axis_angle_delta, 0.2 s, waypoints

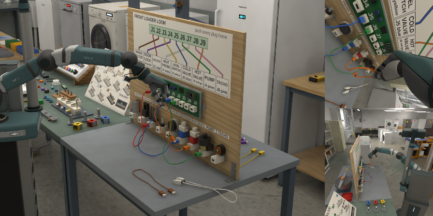R 275 760 306, 47 16 -87, -32 95 0, 0, tips 15 42 125, 16 53 126, 6 44 69. Base. Camera 2286 464 995, -93 14 -33, 15 99 -1

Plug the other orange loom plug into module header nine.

position: 0.3 0.0 2.0; rotation: -0.17 -0.65 -0.74 0.1; thumb: 0.0 0.8 -0.2; index: 0.1 -0.8 -0.3; middle: 0.0 0.0 0.0
